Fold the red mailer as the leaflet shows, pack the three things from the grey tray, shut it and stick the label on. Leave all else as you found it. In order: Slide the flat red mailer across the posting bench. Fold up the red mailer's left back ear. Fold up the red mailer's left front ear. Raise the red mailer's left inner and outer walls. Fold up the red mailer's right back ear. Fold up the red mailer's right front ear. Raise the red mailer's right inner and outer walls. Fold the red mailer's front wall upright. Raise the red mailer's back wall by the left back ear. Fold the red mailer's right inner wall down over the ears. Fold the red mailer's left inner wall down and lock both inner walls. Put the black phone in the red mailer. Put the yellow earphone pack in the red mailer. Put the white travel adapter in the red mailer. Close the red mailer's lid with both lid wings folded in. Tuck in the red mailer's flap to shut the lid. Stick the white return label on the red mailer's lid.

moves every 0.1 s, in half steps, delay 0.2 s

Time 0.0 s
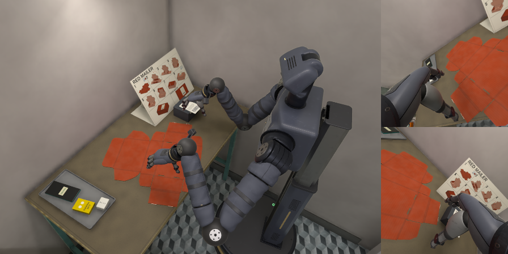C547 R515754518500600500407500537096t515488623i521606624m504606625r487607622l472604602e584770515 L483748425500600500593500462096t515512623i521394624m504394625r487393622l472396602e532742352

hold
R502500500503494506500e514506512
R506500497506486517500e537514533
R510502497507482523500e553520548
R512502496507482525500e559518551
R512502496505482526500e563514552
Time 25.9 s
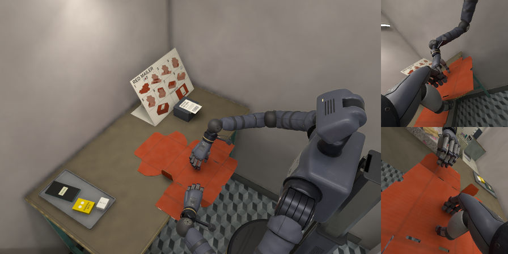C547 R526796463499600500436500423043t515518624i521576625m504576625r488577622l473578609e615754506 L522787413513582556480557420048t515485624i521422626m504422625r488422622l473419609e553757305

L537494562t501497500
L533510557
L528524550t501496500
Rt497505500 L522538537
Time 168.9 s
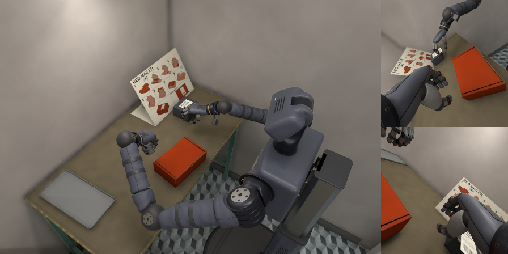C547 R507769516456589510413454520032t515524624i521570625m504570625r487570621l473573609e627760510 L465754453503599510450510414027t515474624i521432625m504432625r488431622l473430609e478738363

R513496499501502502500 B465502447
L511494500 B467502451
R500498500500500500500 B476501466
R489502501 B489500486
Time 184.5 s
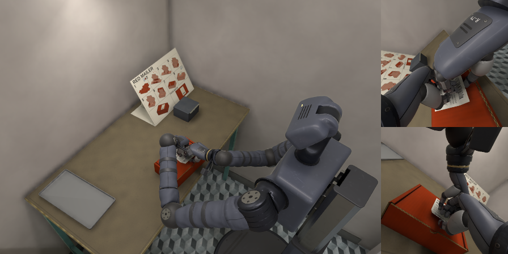C547 R509777458467591526429458556013t515533624i521561625m504560625r488561621l473563609e610777462 L501779467497600503449502414015t515467622i521439624m504435624r488438622l473436609e494749371

R510496497502492503500t500494500i500506500m500506500r500506500l500506500
R523488492505484509500t500486500i500514500m500515500r500511500l499514500
R532486491505482509500t500478500i500521500m500522500r500516501l500518500
R537482493507482508500t500475500i500525500m500525500r500521501l500523498 L497522495
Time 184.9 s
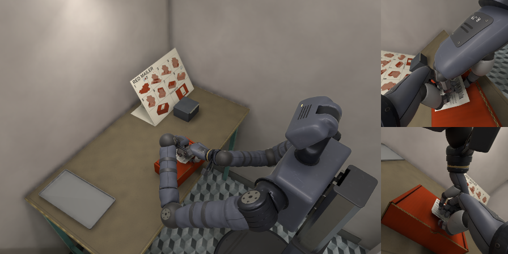C547 R510776458465590526428456554015t515532624i521562625m504562625r488562621l473565609e612778462 L501779467497600504449502414015t515467622i521439624m504435624r488438622l473436609e494749371

R551478506509482511500t500474500i500526500m500523501r500527500l500523495 L507522487
R566474523509482516500t501477499i500523498m500523500r500528499l500520493e593492556 L516522480
R573472548508482518500t501485498e612476573 L525522475496498500500
R570470568508484518500l500506497e620458579 L528522473i500494501m500498501r500495500l500494500
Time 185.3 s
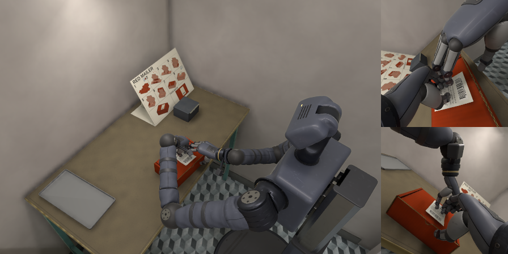C547 R519772457454585526425448541074t515503625i521592626m504591626r488588623l472592608e624779469 L502779467497600504449502414015t514466622i521439624m504435625r488438622l473436609e494750370

R557474581506484515500 L526522474r500493500l500493500
R543478588504484511500 L524522473
R539484595503484510500 L527520474
R537486590503484510500 L527520474496498500500
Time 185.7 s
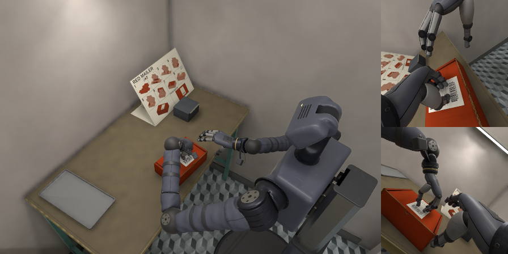C547 R534765470440577524429436528096t516489623i521605624m504606625r488606622l472605602e649770485 L507779463497600504450502413020t513469623i520435625m504433625r488434622l473432610e494751365

R524490555502490508500 L517520481
R506498519
R497502502 L503520494496502497500
hold
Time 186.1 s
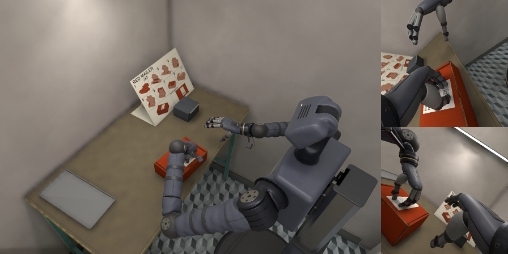C547 R541761487433572519430431519096t516488623i521606624m504606625r488606622l472605602e667755495 L511779459496600504451501413022t513471623i520434625m504433625r488431622l473430609e495752362

hold
hold
L502520495
hold
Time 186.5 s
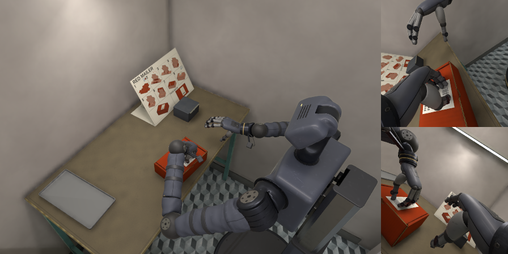C547 R541761487433572519431430519096t516488623i521606624m504606625r488606622l472605602e667755495 L511779459496600503451501413023t513471623i520434625m504433625r488431622l473430609e495752362

R499500498
hold
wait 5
L499490494t502503501m500498500l500499500
L496462493t502513503i501488503m500489502r499490502l499491500
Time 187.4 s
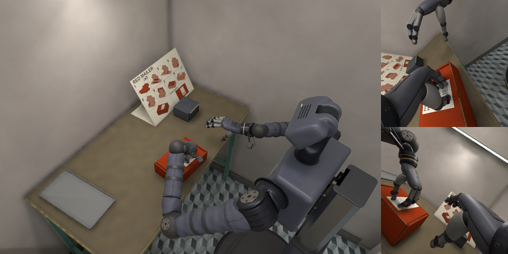C547 R541761487433572519431430519096t516488623i521606624m504606625r488606622l472605602e667755495 L511779459497600503451501413023t513471623i520434625m504433625r488431622l473430609e495752362

L490448494500496500500t500529502i501475503m500477503r499474502l499479498
L488454491502492499500t500536498i500469499m500465499r500472500l498471494
L482462485502488499500t501527496i500475496m500473498r500475498l500479494
L475468480501486497500r500485498l501489496
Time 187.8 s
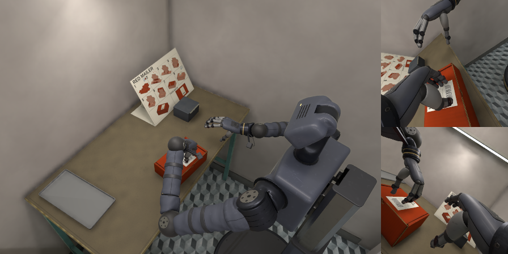C547 R541761487433572519431430519096t516488623i521606624m504606625r488606622l472605602e667755495 L510772458497600502452500413050t515485627i521420628m504421628r487420624l472419610e493749362

L469472474503484496500l501495497
L465474469503484496500
L458476462502486499500i500498499
L452478456502486499500
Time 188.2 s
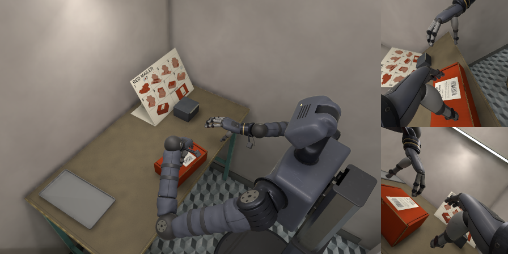C547 R541761487433572519431430519096t516488623i521606624m504606625r488606621l472605602e667755495 L505765454498600503461502408096t515512623i521396625m504394626r487394622l472398603e491747357

L448482449503486496500
L441484444501484497500
L435486438502484499500
L432490435502486499500
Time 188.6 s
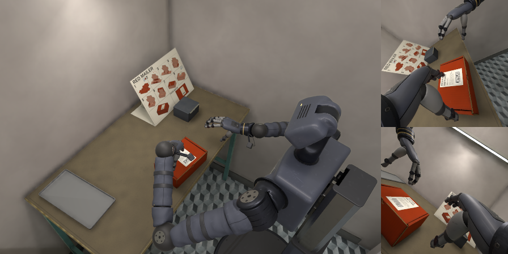C547 R541761487433572519431430519096t516488623i521606624m504606625r488606622l472605602e667755495 L495760444500600505472505404096t515512623i521398625m504394626r487393622l473399604e489743346

L426494429501486497500
L426496429501486497500
L453498457502492499500
L486500487
